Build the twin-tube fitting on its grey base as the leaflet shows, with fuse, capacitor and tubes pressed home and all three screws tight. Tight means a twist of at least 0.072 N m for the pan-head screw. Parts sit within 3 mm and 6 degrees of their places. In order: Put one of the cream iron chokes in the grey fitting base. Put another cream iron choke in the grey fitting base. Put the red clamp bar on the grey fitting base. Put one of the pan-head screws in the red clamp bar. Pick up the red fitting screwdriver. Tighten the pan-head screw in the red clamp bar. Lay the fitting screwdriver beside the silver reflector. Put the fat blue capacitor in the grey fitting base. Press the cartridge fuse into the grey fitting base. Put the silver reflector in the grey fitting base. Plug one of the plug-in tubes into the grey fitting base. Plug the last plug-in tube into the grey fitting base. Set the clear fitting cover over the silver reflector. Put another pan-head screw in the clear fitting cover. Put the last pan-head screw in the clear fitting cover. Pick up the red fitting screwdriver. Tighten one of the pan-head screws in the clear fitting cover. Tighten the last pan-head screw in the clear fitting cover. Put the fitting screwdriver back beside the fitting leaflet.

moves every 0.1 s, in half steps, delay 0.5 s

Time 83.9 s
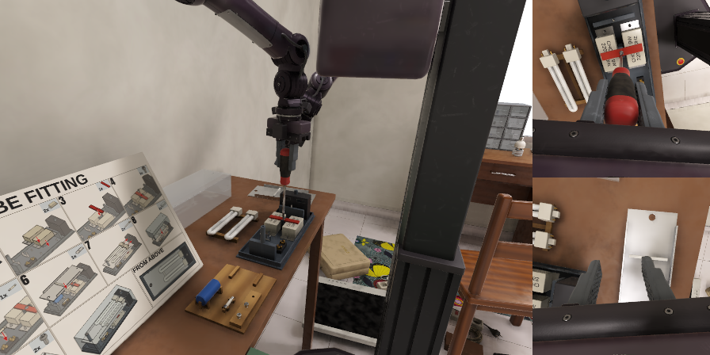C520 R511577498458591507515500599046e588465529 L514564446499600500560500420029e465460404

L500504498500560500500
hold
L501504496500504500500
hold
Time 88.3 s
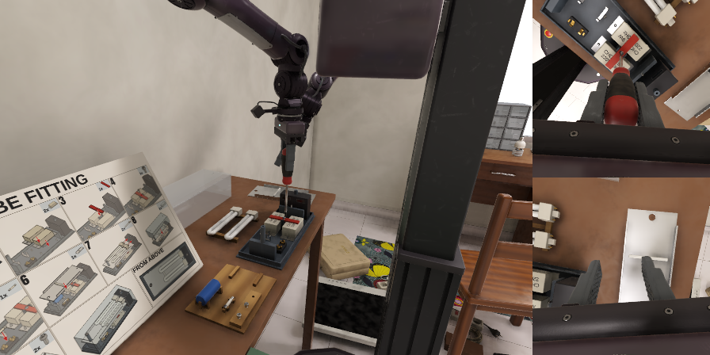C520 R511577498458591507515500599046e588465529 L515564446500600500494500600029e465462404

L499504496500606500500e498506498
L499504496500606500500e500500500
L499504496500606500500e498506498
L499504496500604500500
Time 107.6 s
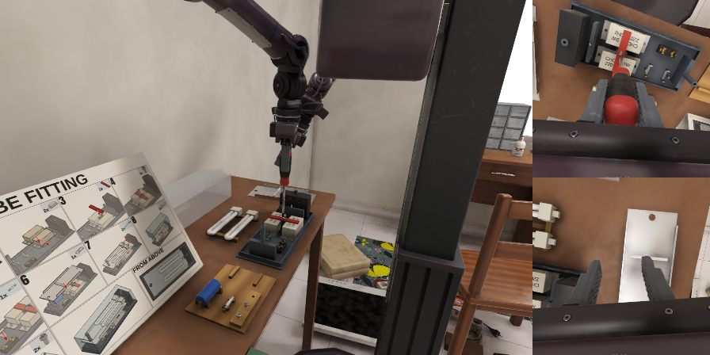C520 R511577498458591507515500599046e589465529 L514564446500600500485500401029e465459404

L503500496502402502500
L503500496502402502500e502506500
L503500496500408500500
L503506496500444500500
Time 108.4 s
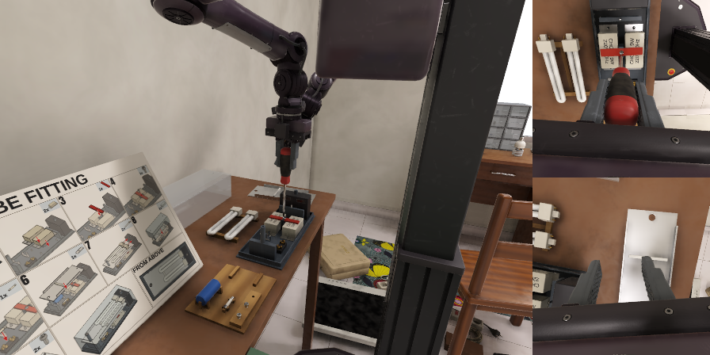C520 R511577498458591507515500599046e589464529 L514563446499600500594501465029e463469401

L498504498500600500500e504478509
L498504498500602500500
L498504498502602500500
L498504500502600500500e503484505
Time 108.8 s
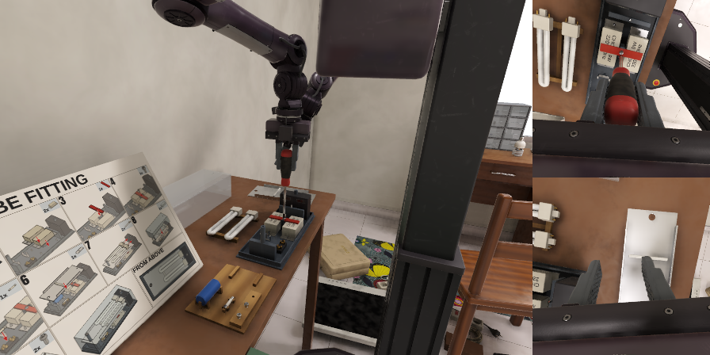C520 R511577498458591507515500599046e588465529 L514565446499600499592500460029e464467402

L500504500500592500500e498510498
L500504500500558500500
hold
L501504496502504500500
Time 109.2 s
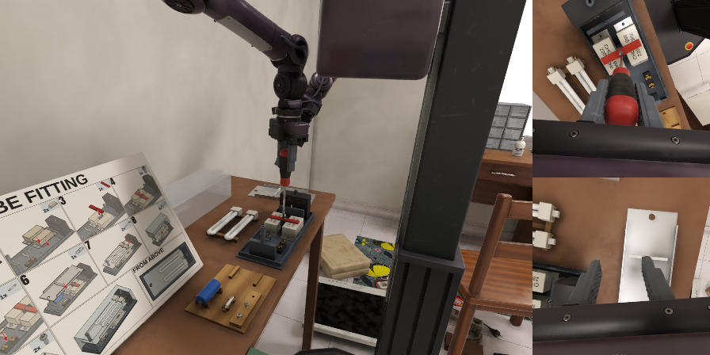C520 R511577498458591507515500599046e589465529 L514565446499600499540500408029e465461404

L501504496
hold
L500502498
L500496498500494500500
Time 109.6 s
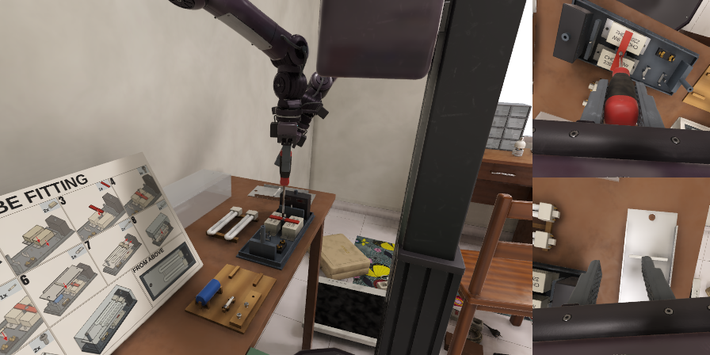C520 R511577498458591507515500599046e588465529 L514565446499600500488499401029e465462404

L500488498500480500500
L501488496500448500500
L501494494502416500500
L503500495502402500500
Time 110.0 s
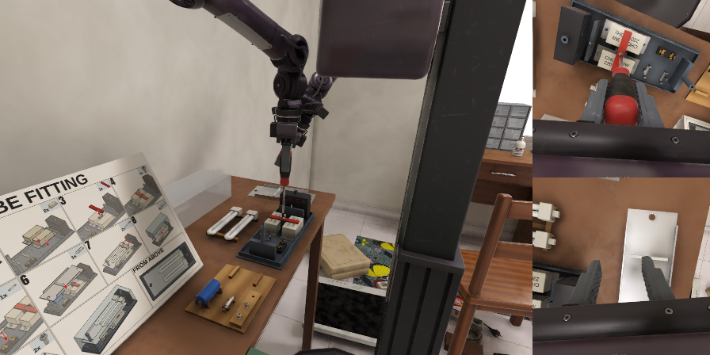C520 R511577498458591507515500599046e588465529 L514565446499600500486500401029e465461404

L503500496500402500500
L501500496500400500500e500510498
L503498496500400500500
L505498497500400500500e502498502
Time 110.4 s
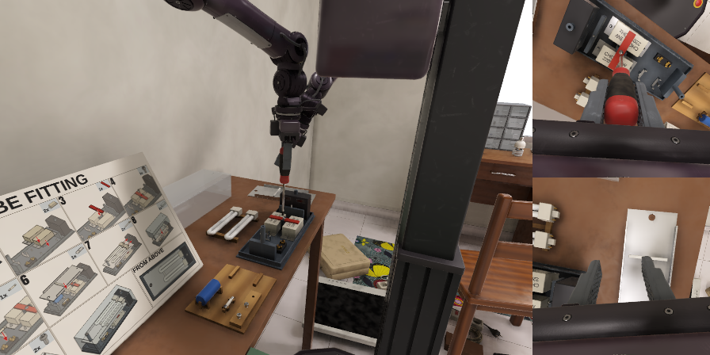C520 R511577498458591506515500599046e589465529 L514563446499600500525500403029e463464402

L503498496500400500500
L503498496500402500500e503496505
L503500496500400500500e503496505
L502498498502400500500e502498502
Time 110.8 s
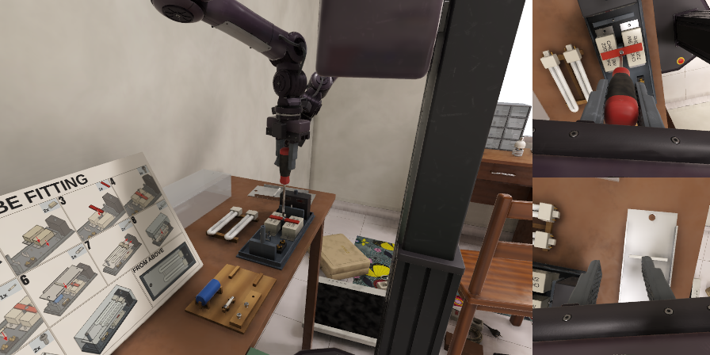C520 R511577498458591507515500599046e588464529 L514563446500600500585500447029e463469401

L502498498502400500500e504502503
L502500498500400500500e502498502
L502500498500400500500e505502505
L502498498500400500500e502508500
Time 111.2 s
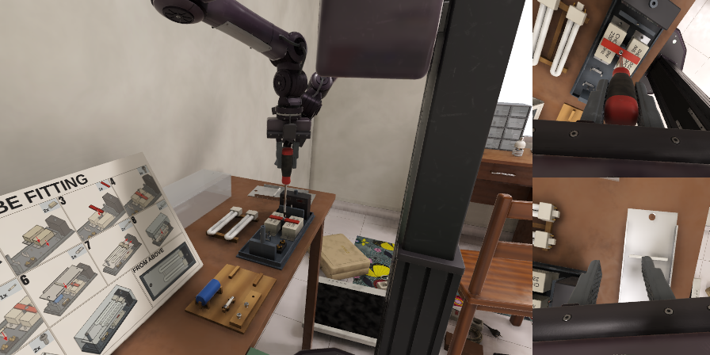C520 R511577498458591507515500599046e589465529 L515563446500600499598500521029e463468401

L502500498500408500500e502498502
L500506498500442500500
L501510496500488500500
L501508496500538500500
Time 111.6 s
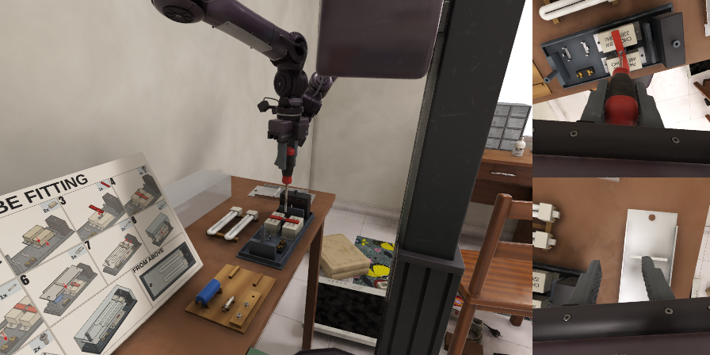C520 R511577498458591507515500599046e589465529 L515564446500600500563500578029e463468401

L501504496500576500500
L501504496500594500500
L499504496500590500500
L499504494500556500500
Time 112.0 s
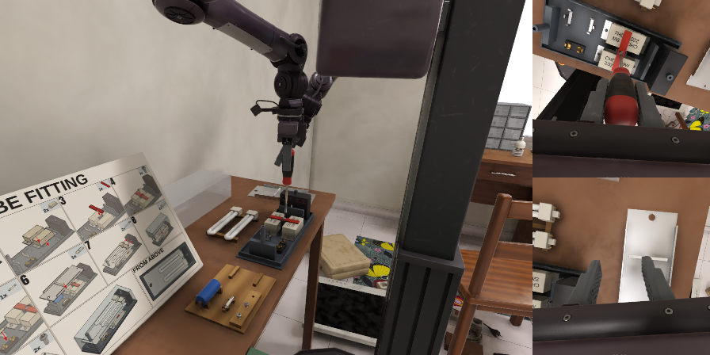C520 R511577498458591507515500599046e588465529 L515565446500600500516500599029e463469401

hold
hold
hold
L499504496500542502500
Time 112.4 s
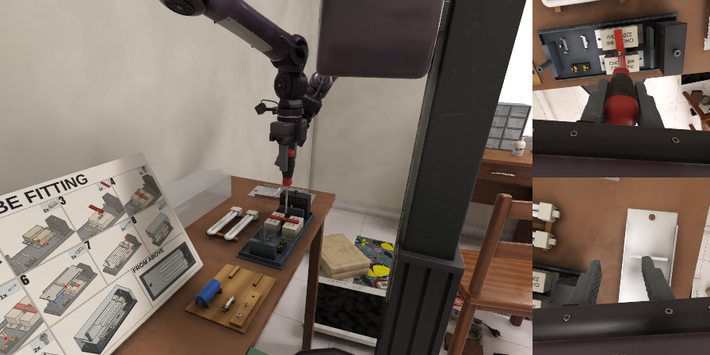C520 R511577498458591507515500599046e588465529 L515565446500600500571500571029e464463403

L499504496500582502500e503494505
L499504496500594502500e502500502
L497504495500588502500e500500500
L497504495500554502500
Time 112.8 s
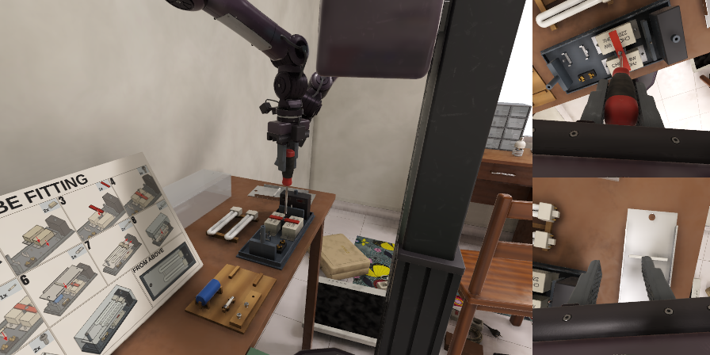C520 R511577498458591507515500599046e588465529 L515565446501600500576499565029e464462403

L497504495498518502500
hold
hold
L497504495500540502500e500508500
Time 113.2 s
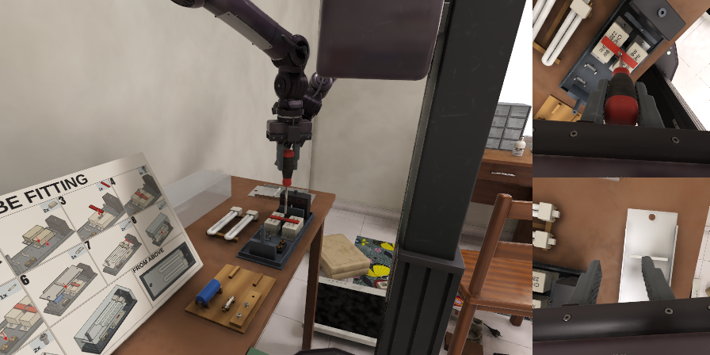C520 R511577498458591507515500599046e589465529 L515565446500600500599500513029e465461404

L497504495500582502500e502502502
L495504495499594504500e505504505
L495504495499588504500e504508503
L495504497499554504500
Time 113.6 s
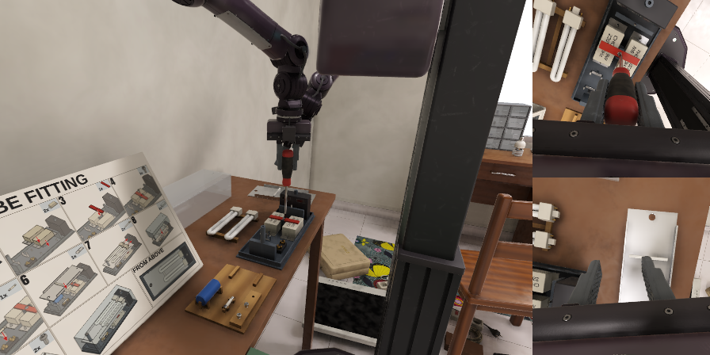C520 R511577498458591507515500599046e588464529 L515565446501600500600499497029e465461404

L495504497499518504500
hold
L495504495
L495504495499506504500
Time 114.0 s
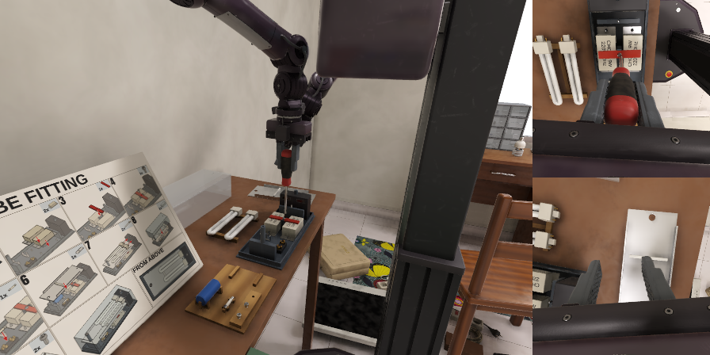C520 R511577498458591507515500599046e588464529 L515565446501600500577499437029e464462403

L495504497499540504500e507502508
L495504497499576504500e507502508
L495504497501592504500e505504505
L496502497500588502500e505502505
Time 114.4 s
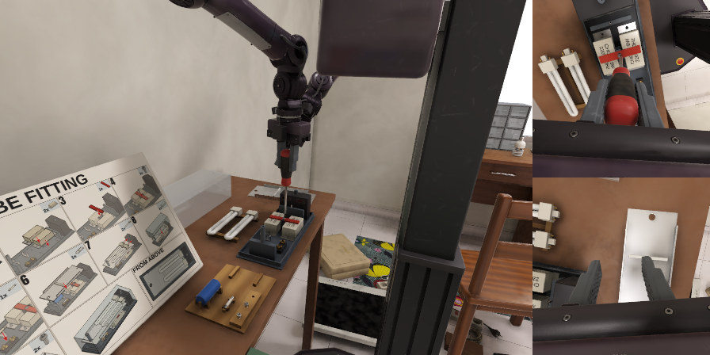C520 R511577498458591507515500599046e588464529 L515565446501600500572499430029e464461403

L496500497500554502500
hold
hold
L498500498499500504500
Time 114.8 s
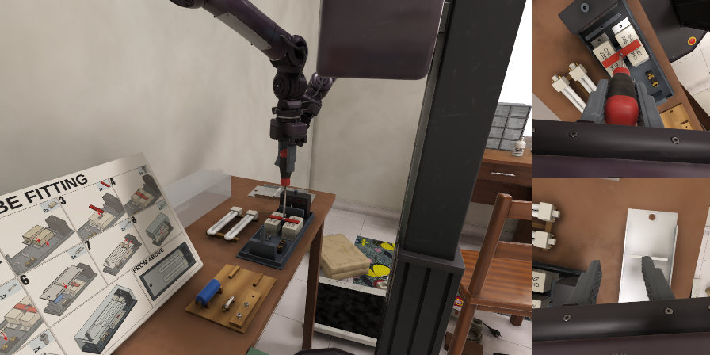C520 R511577498458591507515500599046e589465529 L514565446500600500539500408029e464461404

hold
hold
L498492498500492502500
L498486498500480502500
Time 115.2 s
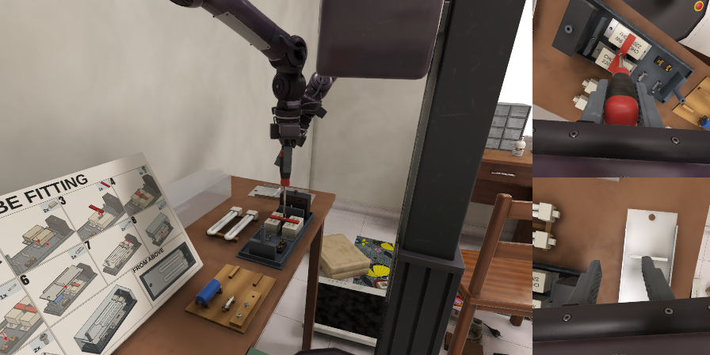C520 R511577498458591507515500599046e589465529 L514565446501600500507500400029e464461403

L501488496500450502500
L503494495502416500500
L505498495502402500500
L505500497500402500500
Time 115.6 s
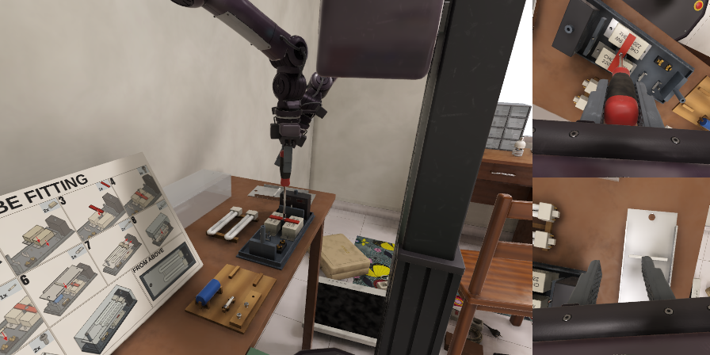C520 R511577498458591507515500599046e589465529 L514565446500600500510500400029e464461403

L502500498500400500500e499518496
L503500496500400500500e502508500
L503498496500400500500e502498502
L503498496500400500500e502498502
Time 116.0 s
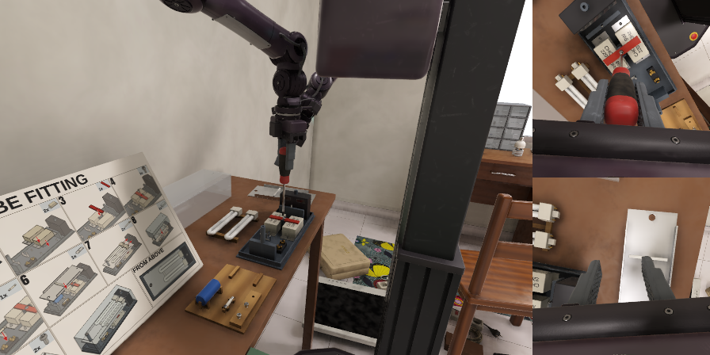C520 R511577498458591507515500599046e589465529 L514563446500600500560500420029e463465402

L505498497500400500500e502506500
L504498499500400500500e502500502
L502500498500400500500
L502500498500400500500e502498502
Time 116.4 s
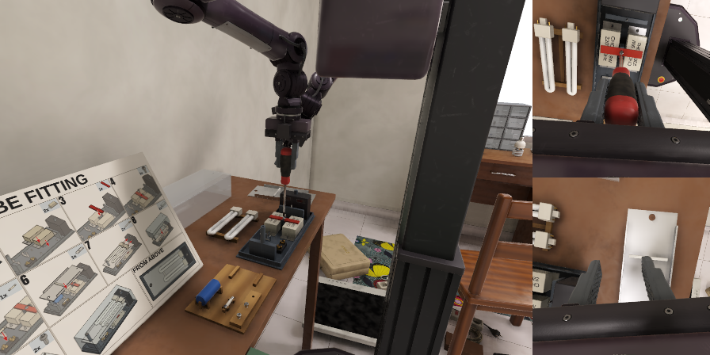C520 R511577498458591507515500599046e589465529 L514564446500600500599500485029e463468401

L502498498500400500500
L502498498500402502500e505494507
L500500498500400500500e502498502
L500500498502406500500e498522491
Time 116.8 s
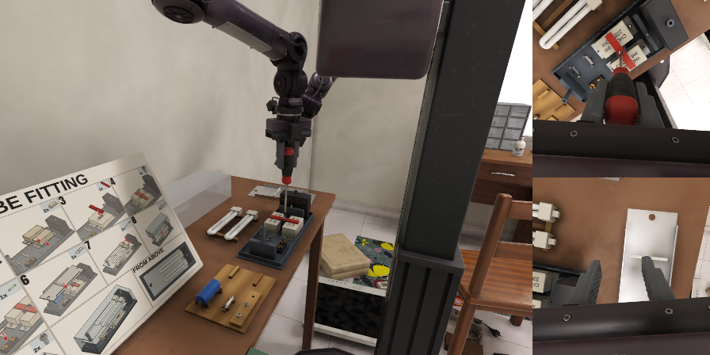C520 R511577498458591507515500599046e589465529 L515564446500600500582500558029e463469401

L501508496500442500500
L501514496500488500500
L500510498500538500500
L501508496500578500500
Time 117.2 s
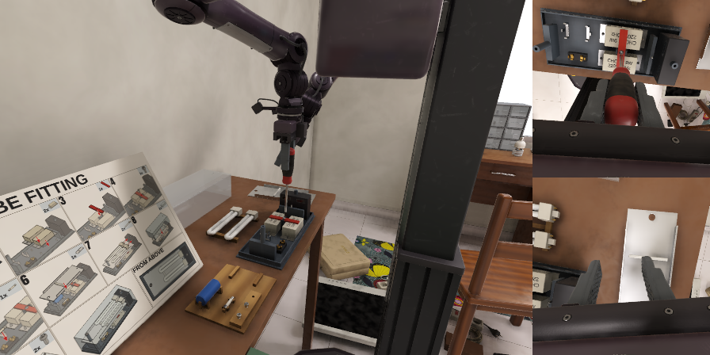C520 R511577498458591507515500599046e588465529 L515564446500600500518500598029e463468401

L501508496500594500500
L501508494500590500500
L499508494500558500500
hold
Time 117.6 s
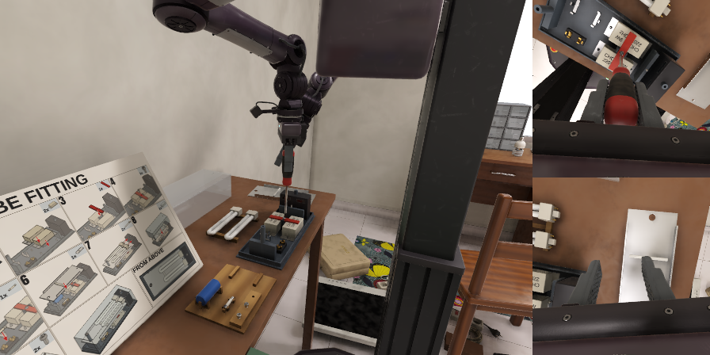C520 R511577498458591507515500599046e588465529 L515565446500600500505500600029e463471401

hold
hold
L499508496500542502500
L499508494500584502500
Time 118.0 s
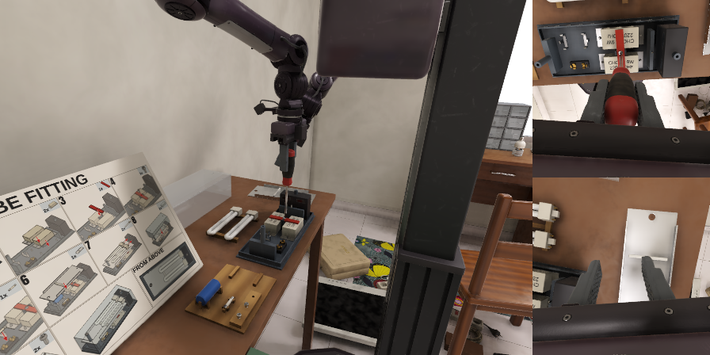C520 R511577498458591507515500599046e588465529 L515565446500600500560500580029e464466402

L499508494500596502500
L497508493500590502500e505502505
L497508495500558502500
hold
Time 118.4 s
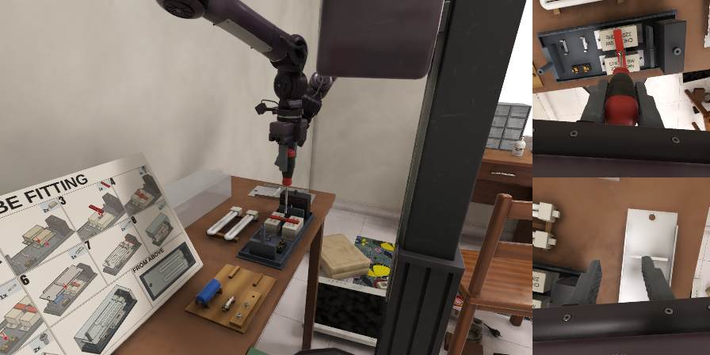C520 R511577498458591507515500599046e588465529 L515565446500600500570500571029e464465403

hold
hold
L497508495500542502500e505500505
L497508495500582502500e505502505
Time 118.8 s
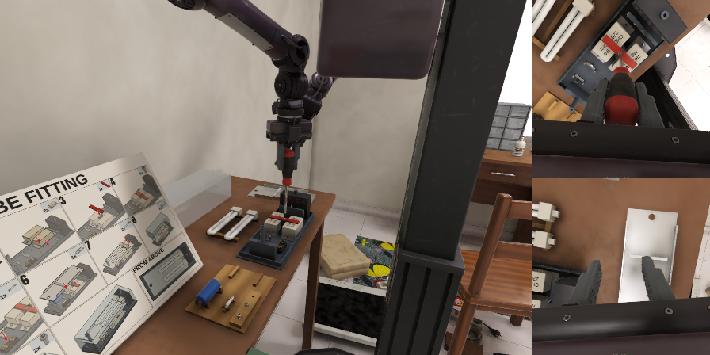C520 R511577498458591507515500599046e589465529 L515565446500600500598500519029e464462403

L497508495500594502500e502500502
L497508495500590502500e500506500
L497506495500556502500e502512500
L497506495500520502500
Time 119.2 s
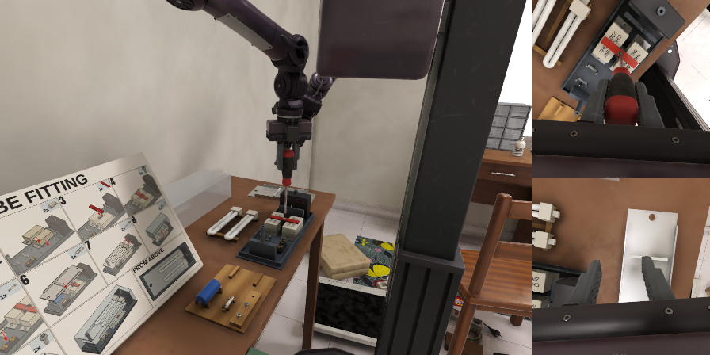C520 R511577498458591507515500599046e589465529 L515565446500600500599500514029e464462403

hold
hold
L499504496498490502500
L499500496498480502500
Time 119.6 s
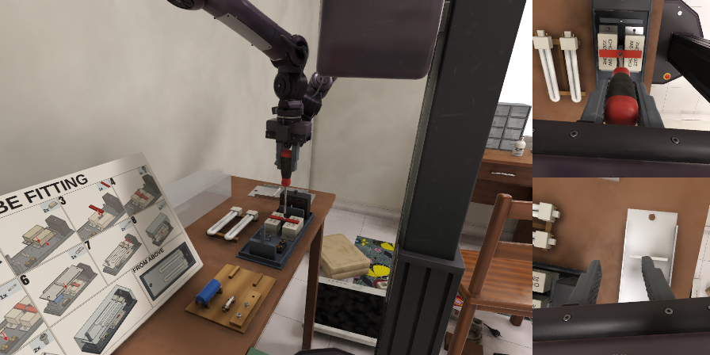C520 R511577498458591507515500599046e588465529 L515565446500600501586500449029e464463403

L499492494498482502500
L499478494498490502500
L503452496
L502438498
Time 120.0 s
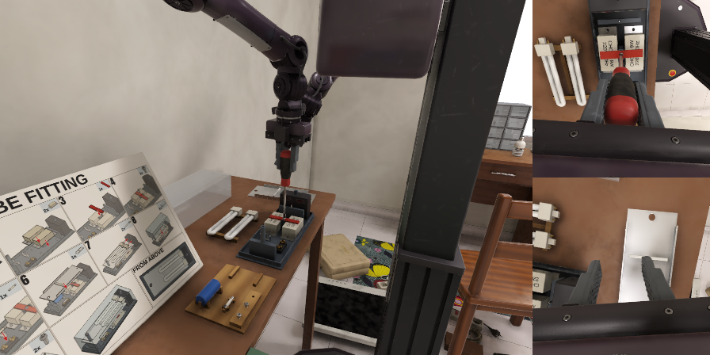C520 R511577498458591507515500599046e588464529 L514565446500600501587500450029e464463403

L502458498
L501486496
hold
hold
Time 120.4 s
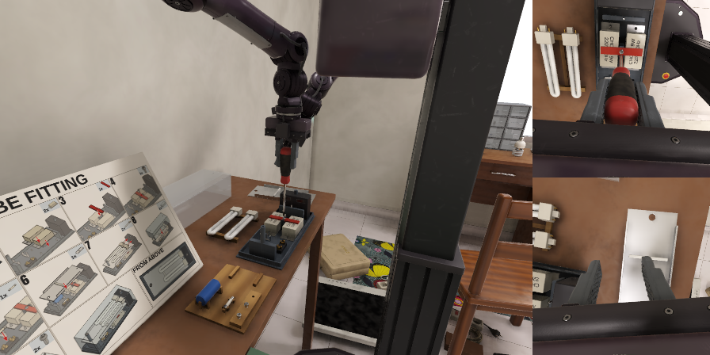C520 R511577498459591507515500599046e588464529 L514560446499600500591500458029e463461402

hold
hold
L500516498
L500532498502500498500
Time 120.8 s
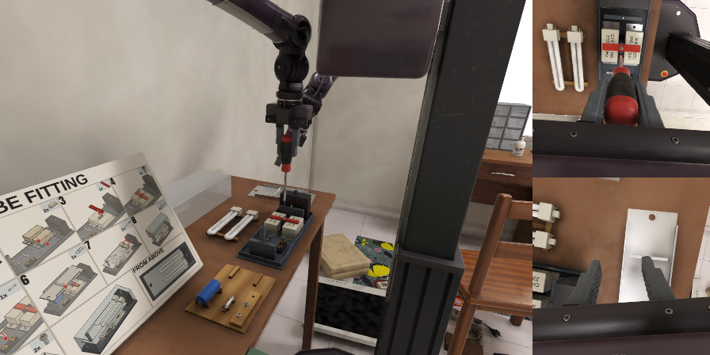C520 R511577498458591507515500599046e588464529 L514555445499600499591500458029e463458402

L503536496
L499534496
L500520498
hold
hold
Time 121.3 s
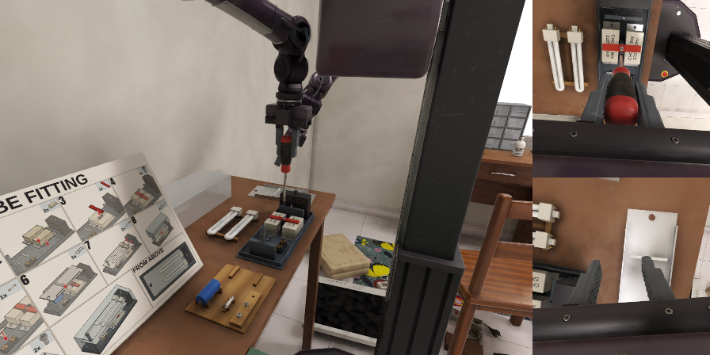C520 R511577498458591507515500599046e588464529 L514557446500600499591500458029e463460402

hold
L501504496
L501510494
L501512496
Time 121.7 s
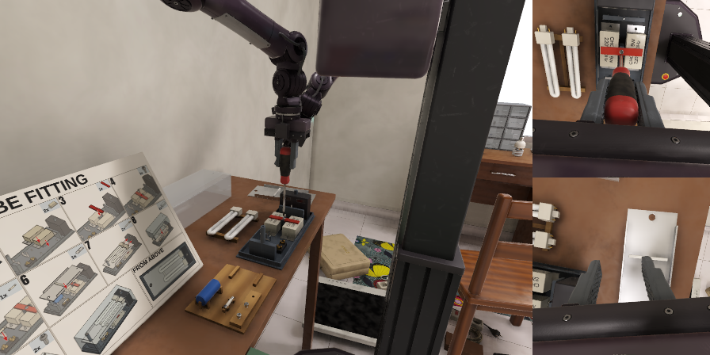C520 R511577498458591507515500599046e588464529 L514563446500600500591500458029e463463402

L501512496
L501510496
hold
hold
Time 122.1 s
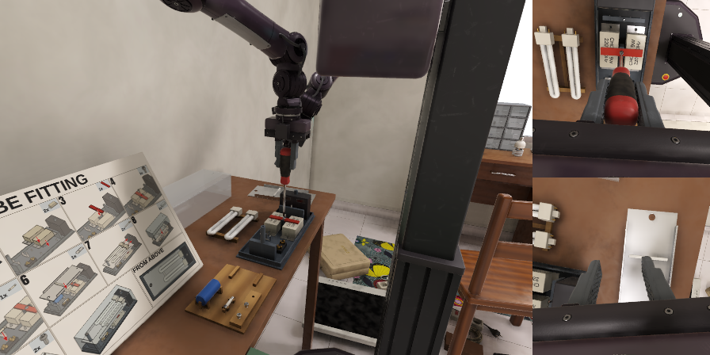C520 R511577498458591507515500599046e588464529 L514564445500600500591500458029e463464402

L500508498
L500506498500506500500
L500504498500540500500
L498504498502578500500
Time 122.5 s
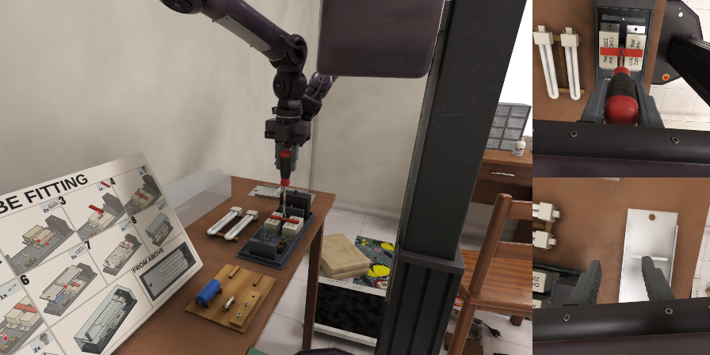C520 R511577498458591507515500599046e588464529 L514565445500600500591500458029e463464402

L498504498502594500500e502492502
L498506498502590500500
L498504498500556500500
L498504498
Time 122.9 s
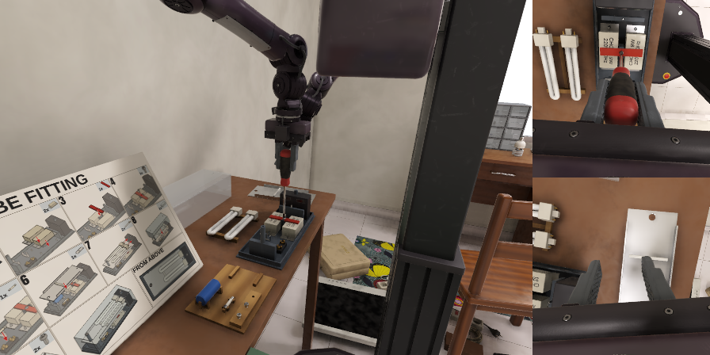C520 R511577498458591507515500599046e588464529 L514565446500600500585500447029e464463403

hold
L499502496500500502500
hold
hold
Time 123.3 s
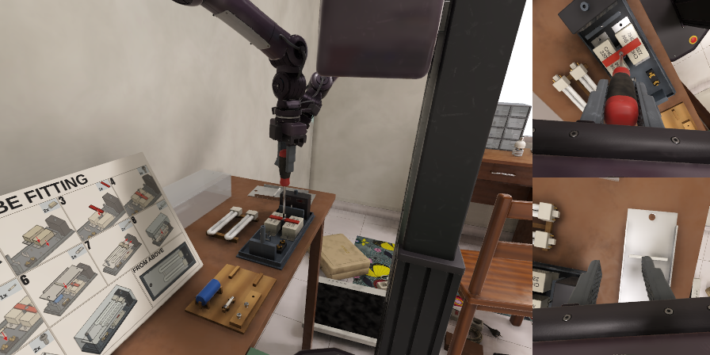C520 R511577498458591507515500599046e588465529 L514565446501600501542500409029e464460403

L499504496500506502500e500508500
L499504496500540502500e502518500
L498504498500576502500e505508505
L498504500500592502500e505506505
L498504500500590502500
L498504498500556502500
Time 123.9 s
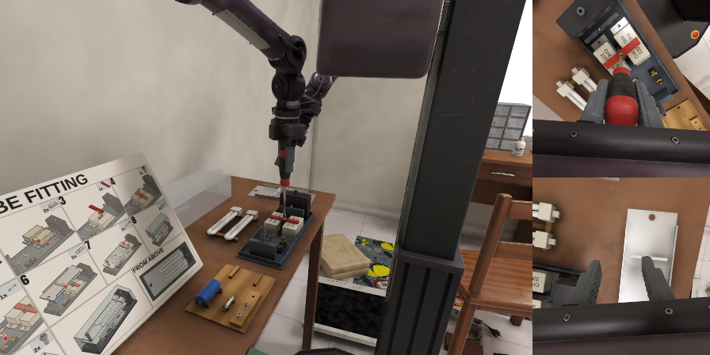C520 R511577498458591507515500599046e588465529 L514565446501600501539500408029e464460403

L498504498502520502500
hold
hold
L498496498502492502500
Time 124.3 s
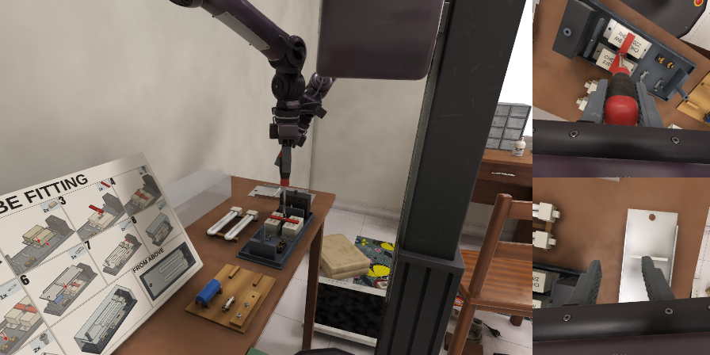C520 R511577498458591507515500599046e588465529 L514565446501600500484500401029e464460404

L498490498502480502500
L499490496500448502500
L503494495500416500500
L503498495500404500500
